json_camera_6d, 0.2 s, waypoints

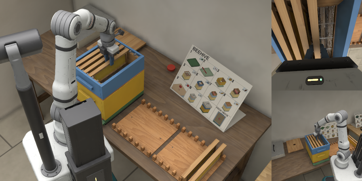R -137 -151 1856, 0 69 73, 73 50 -46, 25. Base. Camera 1552, 0 -68 -73
{"arm": {"position": [-0.137, -0.151, 1.856], "rotation": [0.679, -0.534, 0.504, 0.734, 0.496, -0.465], "gripper": 0.025}, "base": [0.000, 0.000, 0.000]}

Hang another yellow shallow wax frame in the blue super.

{"arm": {"position": [-0.136, -0.159, 1.847], "rotation": [0.679, -0.534, 0.504, 0.734, 0.496, -0.464], "gripper": 0.036}, "base": [0.000, 0.000, 0.000]}
